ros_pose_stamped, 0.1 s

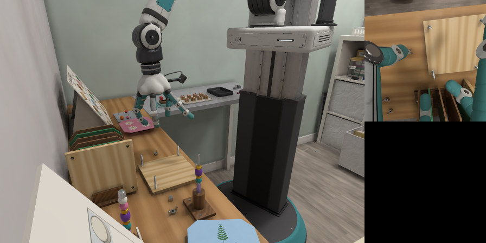R 568 -96 160, -4 5 -100, 99 15 -3, 72, tips 0 -51 147, 109 -35 133, 24 33 147, -23 32 147, -113 -36 129. Camera 1028 454 444, -67 -64 -38, -68 73 -2
pose: {position: {x: 0.5684, y: -0.0955, z: 0.1603}, orientation: {x: -0.653, y: -0.757, z: -0.006, w: 0.029}}
gripper: {position: 0.0720}
thumb: {thumb_x: 0.0000, thumb_y: -0.0511, thumb_z: 0.1468}
index: {index_x: 0.1090, index_y: -0.0352, index_z: 0.1327}
middle: {middle_x: 0.0240, middle_y: 0.0331, middle_z: 0.1471}
ring: {ring_x: -0.0233, ring_y: 0.0324, ring_z: 0.1470}
little: {little_x: -0.1128, little_y: -0.0365, little_z: 0.1290}

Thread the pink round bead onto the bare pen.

pose: {position: {x: 0.5482, y: -0.1488, z: 0.1504}, orientation: {x: -0.620, y: -0.785, z: -0.005, w: 0.016}}
gripper: {position: 0.0514}
thumb: {thumb_x: 0.0000, thumb_y: -0.0400, thumb_z: 0.1468}
index: {index_x: 0.1120, index_y: -0.0363, index_z: 0.1298}
middle: {middle_x: 0.0170, middle_y: 0.0231, middle_z: 0.1471}
ring: {ring_x: -0.0163, ring_y: 0.0224, ring_z: 0.1470}
little: {little_x: -0.1123, little_y: -0.0360, little_z: 0.1295}
